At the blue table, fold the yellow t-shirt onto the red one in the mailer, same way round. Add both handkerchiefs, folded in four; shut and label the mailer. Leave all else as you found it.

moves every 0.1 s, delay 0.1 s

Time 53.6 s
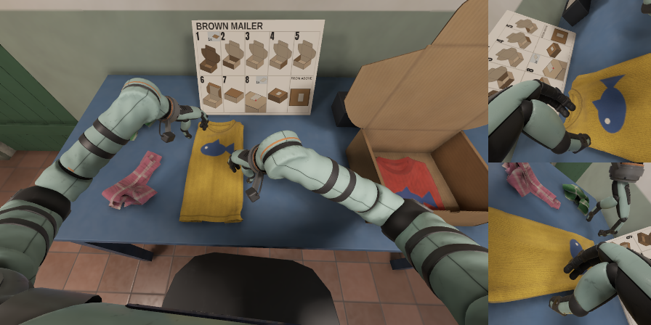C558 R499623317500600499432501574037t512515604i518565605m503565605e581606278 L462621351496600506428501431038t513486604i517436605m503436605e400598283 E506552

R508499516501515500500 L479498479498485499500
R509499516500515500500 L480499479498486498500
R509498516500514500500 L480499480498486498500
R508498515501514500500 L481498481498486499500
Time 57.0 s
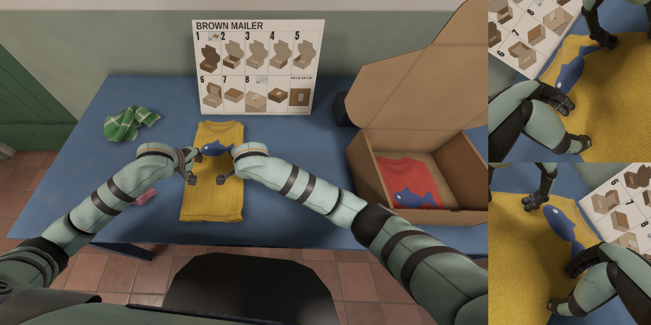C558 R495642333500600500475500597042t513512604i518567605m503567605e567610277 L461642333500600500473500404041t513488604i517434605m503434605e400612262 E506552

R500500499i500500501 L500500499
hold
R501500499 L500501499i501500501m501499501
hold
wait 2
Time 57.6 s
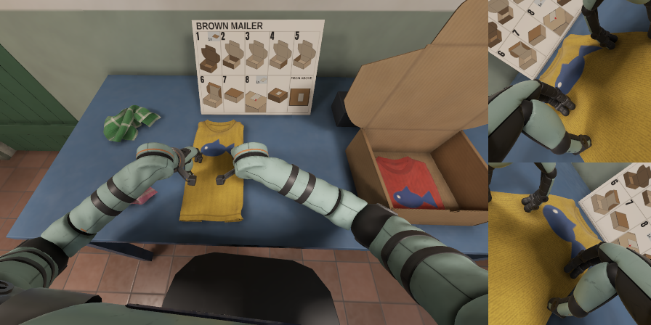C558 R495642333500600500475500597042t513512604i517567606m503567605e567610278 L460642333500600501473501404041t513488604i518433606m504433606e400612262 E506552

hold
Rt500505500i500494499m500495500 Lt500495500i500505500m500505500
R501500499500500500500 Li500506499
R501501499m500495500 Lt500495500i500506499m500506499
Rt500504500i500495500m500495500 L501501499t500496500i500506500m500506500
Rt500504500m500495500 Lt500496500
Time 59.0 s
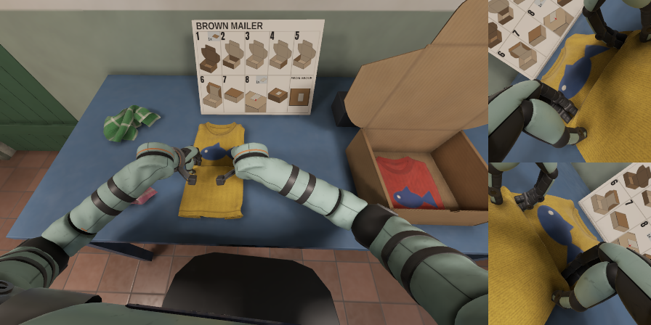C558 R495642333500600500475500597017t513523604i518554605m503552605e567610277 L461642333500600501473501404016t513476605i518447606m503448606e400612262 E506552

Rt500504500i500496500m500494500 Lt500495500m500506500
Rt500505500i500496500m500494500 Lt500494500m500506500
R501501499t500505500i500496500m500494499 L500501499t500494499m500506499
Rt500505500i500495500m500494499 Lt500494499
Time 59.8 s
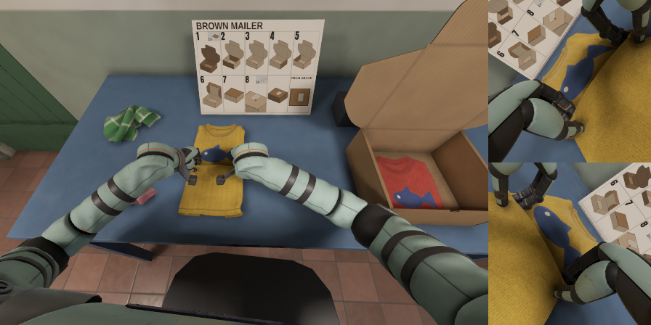C558 R495642333500600500475500597003t513528606i518546606m503542607e567610278 L461642333500600500473500404004t513468605i518449605m503454606e400612262 E506552

Rt500505498m501498498 Lt504468482i499520491m501514493
Rt501520494i499490496m501492497 L500501499t505464478i499522489m501516492
Rt503534485i498483491m501488494 Lm501515492
Rt505544475i497476485m501484491 L499501499
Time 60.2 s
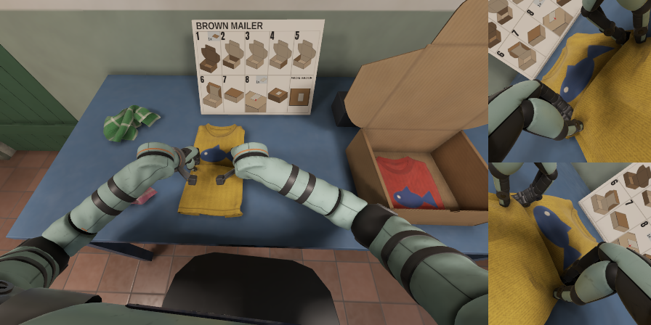C558 R495642333500600500475500597002t513527606i518542605m503542606e567610277 L461642333500600500473500404000t514466604i514452604m504456606e400612262 E506552

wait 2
L500502499m502514492
R501502499
hold
R501501500
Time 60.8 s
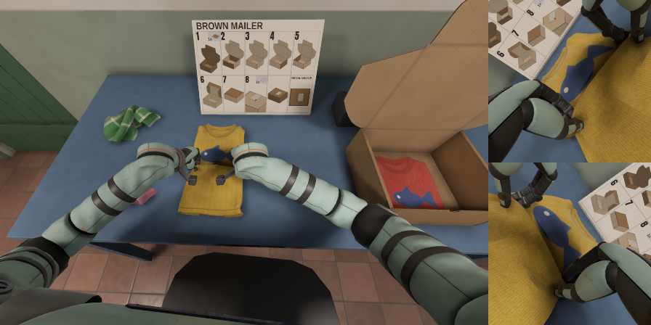C558 R495642333500600500475500597001t513529606i518543606m504542606e567610278 L461642333500600500473500404000t515466604i515451604m503457606e400612262 E506552

hold
hold
hold
L499501499
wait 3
R501496499 L500497499
R501491499 L500491499
R501484499 L500483500
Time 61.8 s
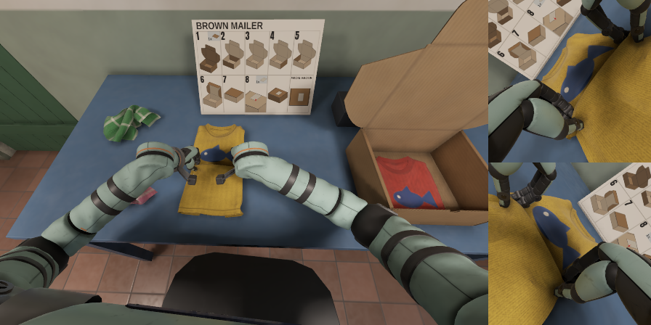C558 R495641333500600500475500597001t513529606i518543606m504543607e567610277 L461641333500600500473500404000t515466604i516451604m503457605e400612262 E506552

R501478499 L500478499
R501477498e502490510 L501476499
R501477498e505485515 L501476499499499500500
R501477499e502488512 L501477499
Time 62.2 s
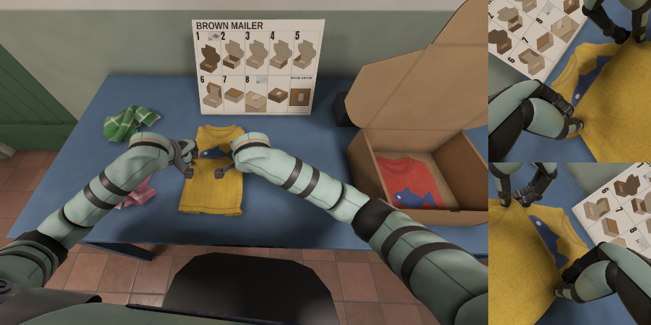C558 R495632332500600500475500597001t513529606i518543606m504543607e567608280 L461632333500600500473500404000t515466604i516451604m503457605e399610265 E506552

R501477500 L501477500
R501477499 L500476499
R501477499e500489510 L500477499
R501477499e504483515 L501477499
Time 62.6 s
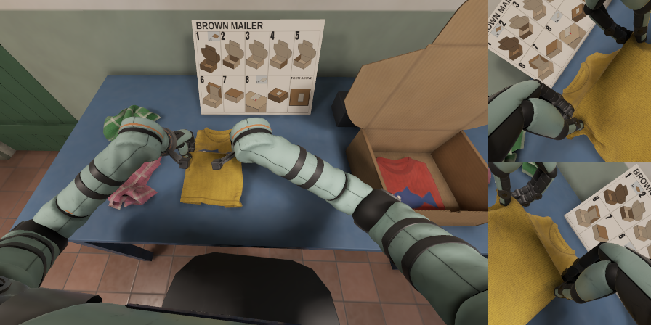C558 R495623332500600500475500597001t513529606i518543606m504543607e567604283 L460623333500600499474499404000t515466604i516451604m503457605e399607270 E506552

R501476499e501485513 L501477499
R501477499 L501477499
R500477498 L501477499
R500477496 L501477497
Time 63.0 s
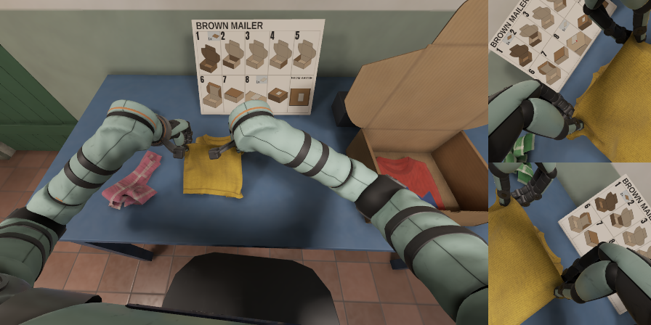C558 R495613332500600500475500597001t513529606i518543606m504543607e567598288 L461613333500600499474499404000t515466604i516451604m503457605e398603275 E506552

R501478495 L500477495
R501478493e501486509 L500478493
R501479491e505480513 L501478492
R501479490e503483511 L501479491
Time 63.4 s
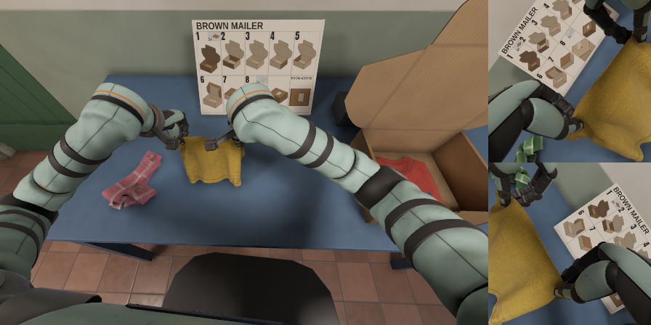C558 R495604330500600500475500597001t513529606i518543606m504543607e566594291 L460604331500600499474499404000t515466604i516451604m503457605e396597280 E506552

R501479490 L501479490
R501479491 L501480490
R501482491 L501482491
R501486493 L501485493e498489506
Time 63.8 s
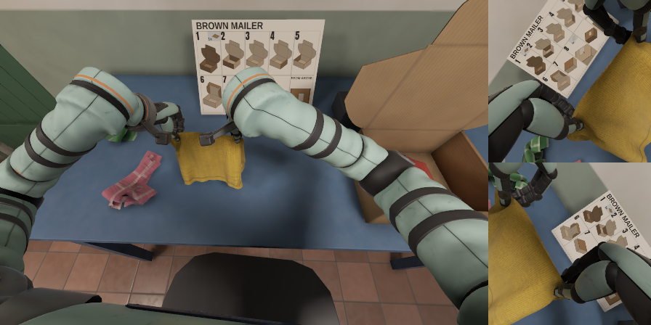C558 R495595326500600500475500597001t513529606i518543606m504543607e566588295 L461595327500600499474499404000t515466604i516451604m503457605e393589285 E506552

R501490495 L501489495e499494504
R501494496 L501494497
R501497498
hold
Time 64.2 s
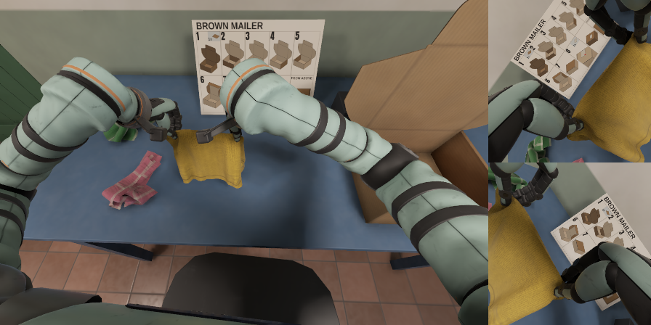C558 R495592325500600500475500597001t513529606i518543606m504543607e566584297 L461592326500600499474499404000t515466604i516451604m503457605e392585287 E506552

hold
hold
hold
hold
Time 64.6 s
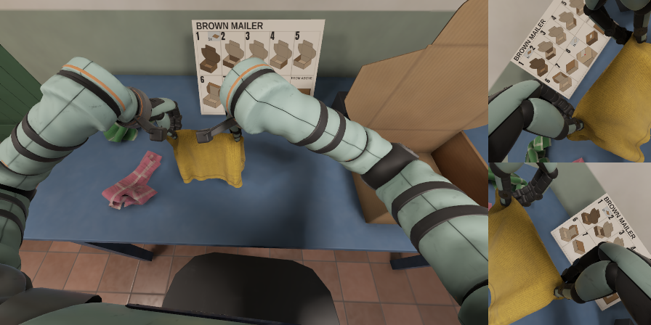C558 R495592325500600500475500597001t513529606i518543606m504543607e566584297 L461592326500600499474499404000t515466604i516451604m503457605e392585287 E506552

hold
L502499499
hold
hold
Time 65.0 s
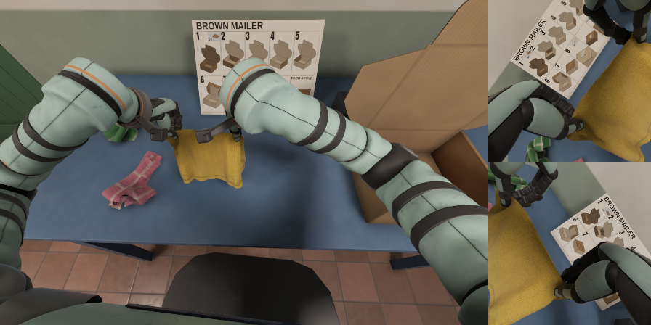C558 R495592325500600500475500597001t513529606i518543606m504543607e566584297 L461592326500600499474499404000t515466604i516451604m503457605e392585287 E506552

hold
hold
hold
hold
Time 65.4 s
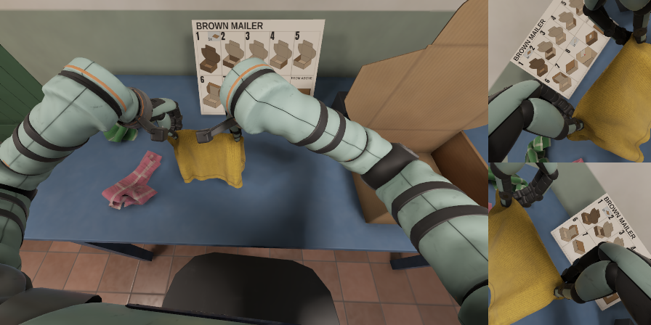C558 R495592325500600500475500597001t513529606i518543606m504543607e566584297 L461592326500600499474499404000t515466604i516451604m503457605e392585287 E506552

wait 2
R501497498 L501497498e498496500
R501492498e507482504 L501492498e489476499
R501485498e514463506 L500485498501500500500e484456497
R501479498e514454503 L500478498e485448495
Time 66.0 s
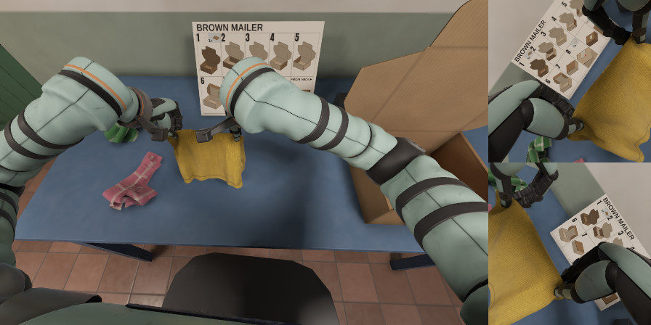C558 R495591325500600500475500597001t513529606i518543606m504543607e567582299 L461592326500600499474499404000t515466604i516451604m503457605e390581287 E506552

R501474497e512452501 L501474498e490447495
R501472498e510452500 L501472498e493451496
R502476499e507461498 L501476499e496462496
R502479500e505469496 L501479500e498470496
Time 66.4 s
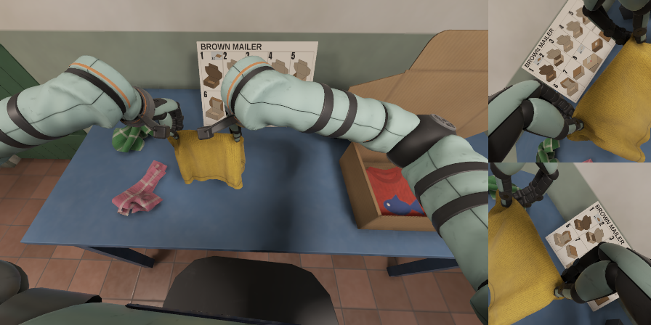C556 R496591330500600500475500597001t513529606i518543606m504543607e573570305 L461591331500600500474500404000t515466604i516451604m503457605e385568291 E506552

R501478500e504468496 L501478500e499469496
R501477499e504467496 L501477499e499468496
R501478498e504467496 L501477498e499469496
R501478498e503467497 L501478498e499470497
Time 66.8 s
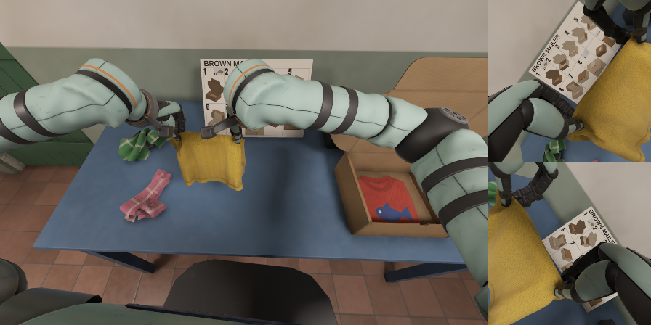C554 R496592334500600500475500597001t513529606i518543606m504543607e575566307 L462592334500600500473500404000t515466604i516451604m503457605e385563292 E506552

R501480499e503470497 L501480499e500473498
R501482500e503472497 L501481500e500474498
R501483500e503471497 L501483500e500475497
R501488499e503475497 L501488499e500479498
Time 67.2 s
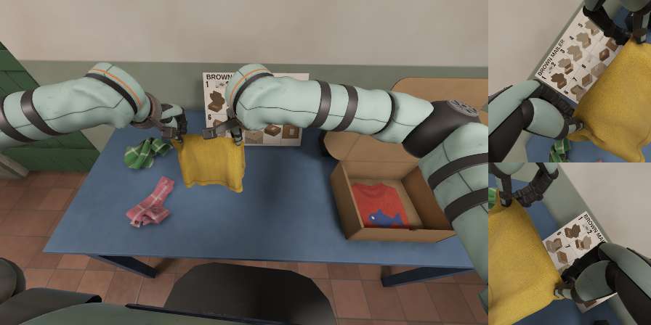C553 R496593337500600500475500597001t513529606i518543606m504543607e576561308 L462593337500600500474500404000t515466604i516451604m503457605e385560294 E506552

Re502484499 Le500487499
hold
hold
hold
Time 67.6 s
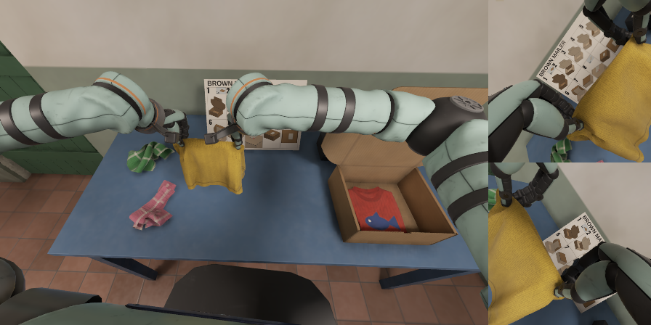C553 R496595337500600500475500597001t513529606i518543606m504543607e577557309 L462595338500600500473500404000t515466604i516451604m503457605e385558294 E506552

hold
hold
B500499500
B500493501
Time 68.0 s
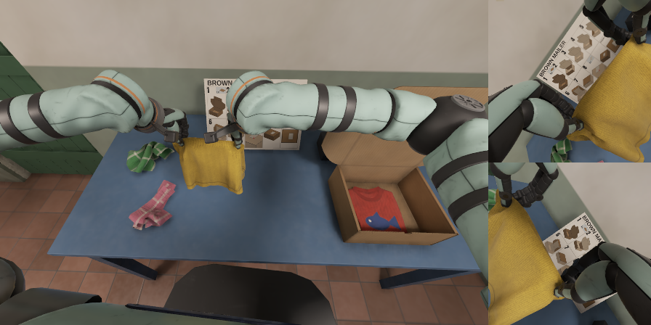C553 R496595337500600500475500597001t513529606i518543606m504543607e577557308 L462595338500600500473500404000t515466604i516451604m503457605e385558294 E506552

B500485501
B501477502
B501469502
B501461503
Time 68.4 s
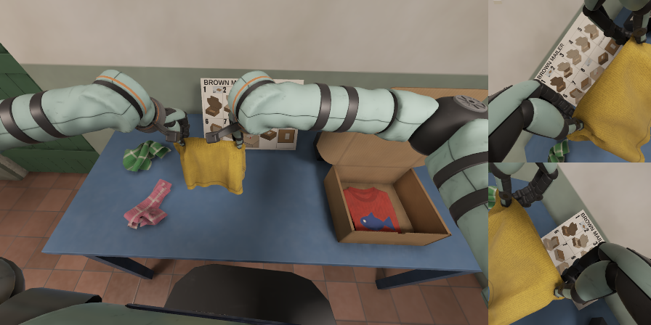C553 R498595337501600500475500597001t513529606i518543606m504543607e578557308 L463595338500600500473500404000t515466604i516451604m503457605e386558295 E506552

B501455503
B501449504
B501444504
B501439505
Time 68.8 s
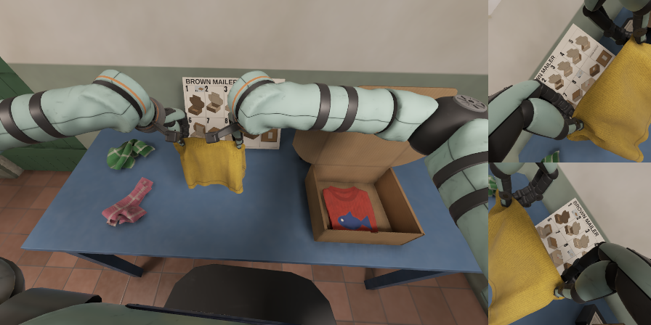C553 R497595337500600500475500597001t513529606i518543606m504543607e575557308 L463595338500600500473500404000t515466604i516451604m503457605e383558295 E506552

B501436505
B502433505
B502431505
B502431505
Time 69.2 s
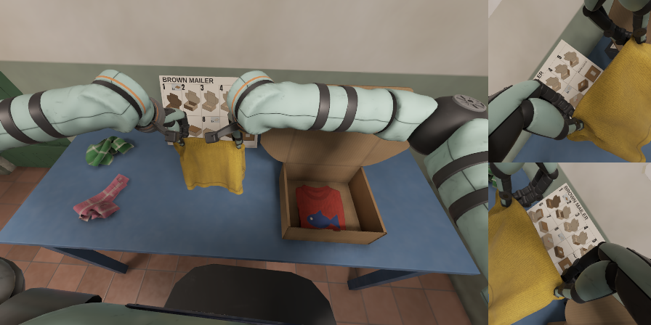C553 R497595337500600500475500597001t513529606i518543606m504543607e574557309 L463595338500600500473500404000t515466604i516451604m503457605e382558295 E506552

B501432505
B501433505
B501436505
B502439504
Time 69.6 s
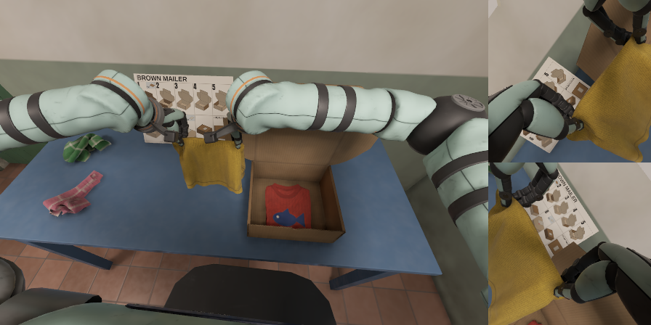C553 R496595337500600500475500597001t513529606i518543606m504543607e573557309 L462595338500600500473500404000t515466604i516451604m503457605e381558294 E506552

L499499499499500500500 B502443504
B501449504
L499499500500500500500 B501455503
B501462503
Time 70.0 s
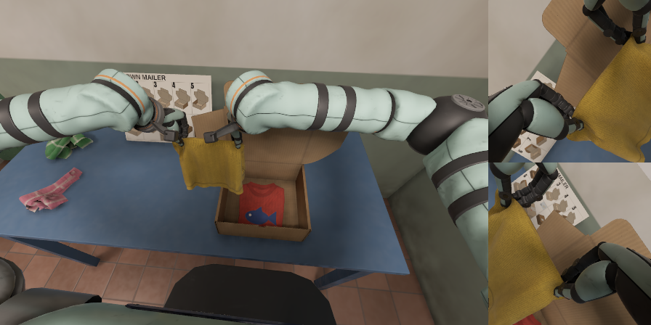C553 R496595337500600500475500597001t513529606i518543606m504543607e573557309 L462595338500600499473499404000t515466604i516451604m503457605e381558294 E506552

B500469503
B500476502
B500484501
B500493500
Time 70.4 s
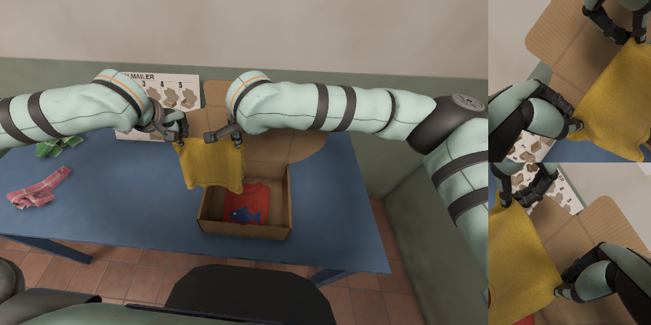C553 R496595337500600500475500597001t513529606i518543606m504543607e575557309 L462595338499600499473499404000t515466604i516451604m503457605e382558294 E506552

hold
hold
L497499499
hold
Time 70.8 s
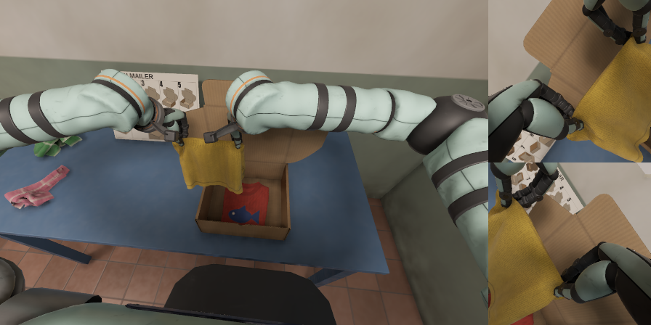C553 R496595337500600500475500597001t513529606i518543606m504543607e577557309 L462595338500600499473499404000t515466604i516451604m503457605e385558294 E506552

hold
Lm502514492
E498501
E489506
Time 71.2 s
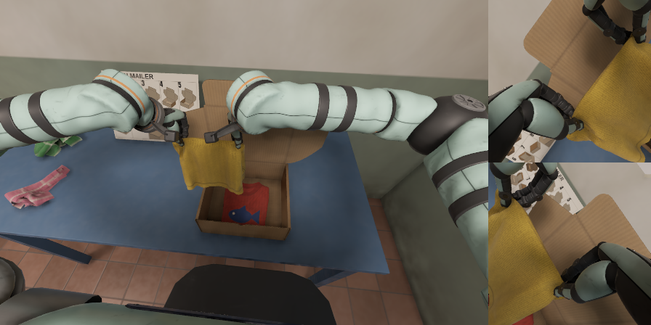C553 R496595337500600500475500597001t513529606i518543606m504543607e577557309 L462595338500600499473499404000t515466604i516451604m503457605e384558294 E506552

Li501522489 E478511
E476512
hold
Lt503465478
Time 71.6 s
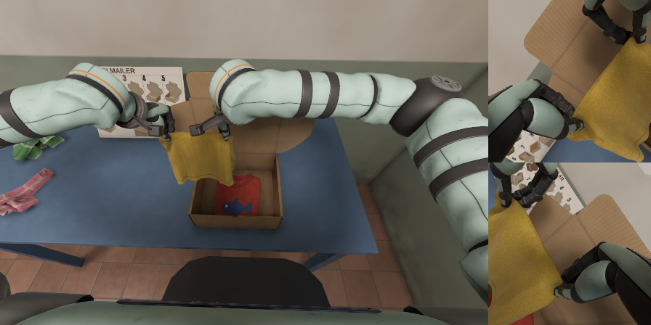C555 R488594337500600500467500595001t513529606i518543606m504543607e571556315 L454594335500600499481499402000t515466604i516451604m503458605e380557285 E501554

hold
hold
hold
hold
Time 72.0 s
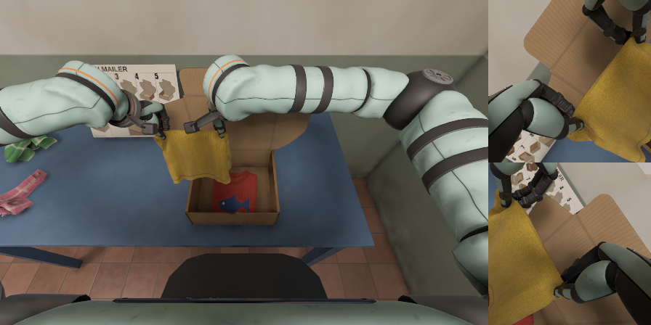C555 R486594337500600500466500594001t513529606i518543606m504543607e569556316 L452594334500600499483499401000t515466604i517451604m503458605e379557283 E500554

hold
hold
R506499500502500500500 L506498500502500500500
R512499501504501500500 L512499502504501500500
R517499502506502501500 L517499504506502500500
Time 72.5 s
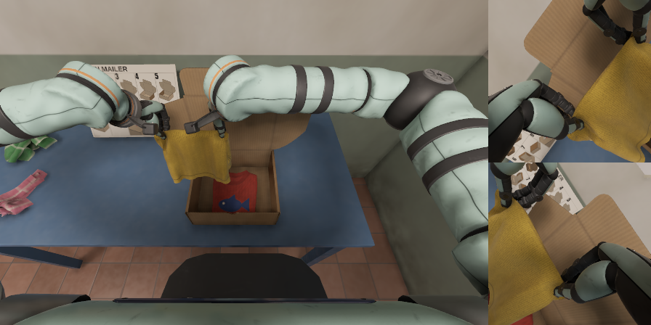C555 R487594337500600501466499594001t513529606i518543606m504543607e570556316 L453594335500600500483500401000t515466604i517451604m503458605e380557283 E500554

R521500503507502501500 L521499505508502501500
R522500503507502500500 L522500506508502501500
R522500504508502500500 L522500506508503500500
R522500504508502500500m501483490 L521500505508503500500
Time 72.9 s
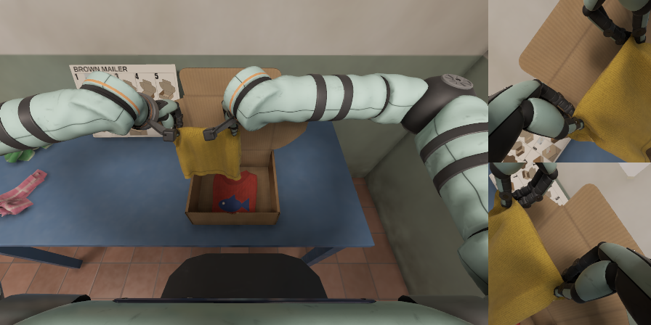C555 R495594339500599511469489594001t513529606i518543606m504543607e578558314 L461595338499599511480510403000t515465604i517451604m503458605e385562289 E500554

R521500503508503500500 L521500505508502500500
R520501503508503500500 L520500506508502500500
R520502504507502500500 L520501506508502500500
R517504505507502500500 L517503506508502500500
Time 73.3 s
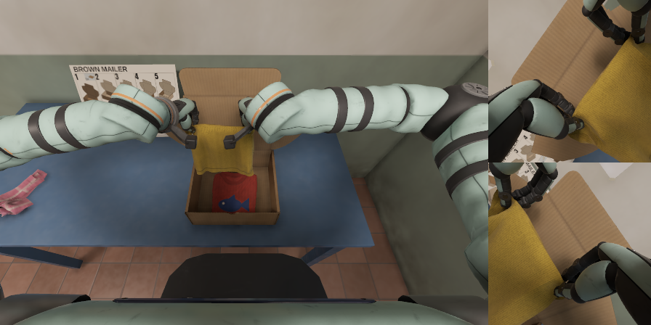C555 R504595342500597523472478593001t513530606i518543606m503543607e586560312 L470595341500597522476522405000t516465604i517451605m503458605e391567295 E500554

R514506506508502500500 L513506507508502500500
R509510507507501500500 L509510508507501500500
R504513508506500500500 L505513508507500500500
R502516509506500500500 L501516509507500500500
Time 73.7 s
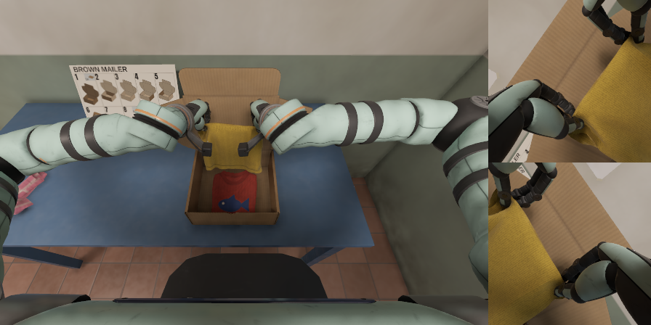C555 R510599345500594534475468591001t513530605i518543606m503543607e591564309 L476599345500594533474532409000t516465604i517450605m503459605e396574297 E500554

R501517509506500500500 L500517510506500500500
R500517510507500500500 L500517509506500500500
R500518509506500500500 L500518509506500500500
R500518508505500500500 L500518509506500500500
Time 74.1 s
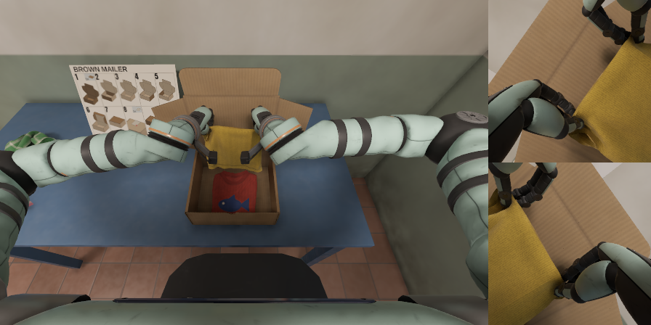C555 R511607350500591542475459588001t513530605i518543606m503543607e591570307 L476607350500591542474540412000t516465604i517450605m503459605e397580295 E500554

R501518508505500500500e498509498 L500518507505500500500
R501519507504500500500e498507499 L500518506504500500500
R500519505503500500500e497509498 L500519506503500500500
R500519505503500500500e497510498 L500519506502500500500
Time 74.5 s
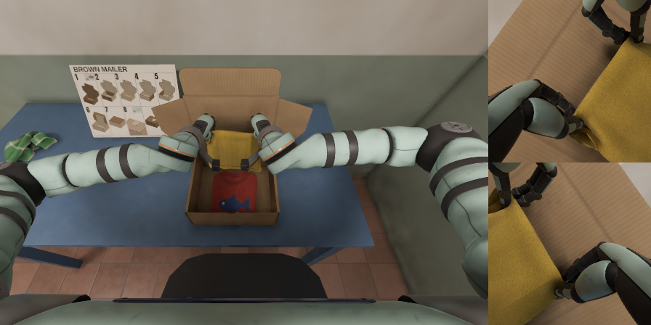C555 R511615355501588548474454585001t513530605i518544606m503543607e590575306 L476615355500587548474547416000t516465604i517450605m503459605e398585293 E500554

R501519505503500500500e497509498 L501519505502500500500
R501518505 L501519504502500500500
R500515504502500501500 L500516504503500500500e503505499
R500512503 L500512503
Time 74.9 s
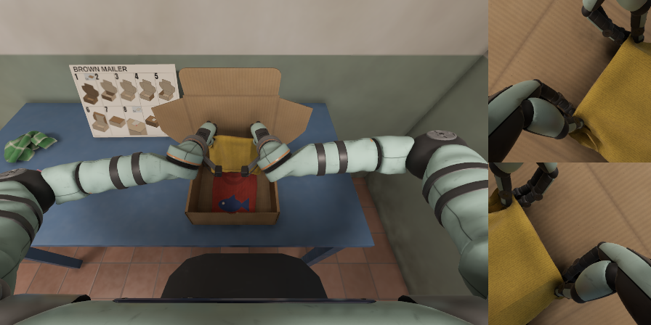C555 R511624357501586551474451583001t513530605i518544606m503543607e588579305 L476625358500586551474549417000t516464604i517450605m503459605e400589291 E500554

R500508501501500500500 L500507501501500499500
R500503500 L500503500
hold
hold
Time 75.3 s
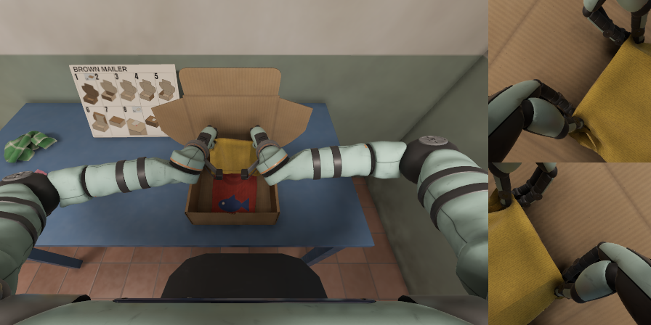C555 R510629359501585553475449582001t513530605i518544606m503543607e587582305 L476629359500585553474551418000t516464604i517450605m503459605e400591291 E500554

hold
hold
hold
L499498499
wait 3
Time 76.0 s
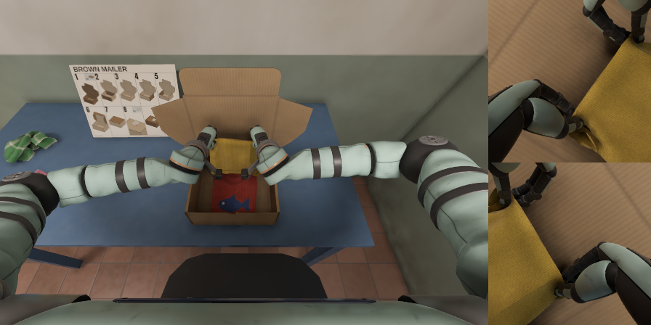C555 R510629359500585553475449582001t513530605i518544606m503543607e587582305 L476629359500585553474551418000t516464604i517450605m503459605e400591291 E500554

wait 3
R501502499502500500500 L500502500502500500500
R501506500503500500500 L500506500503500500500
R500509501504500500500 L500509500504500500500
R500511500504500500500 L500510500504500500500
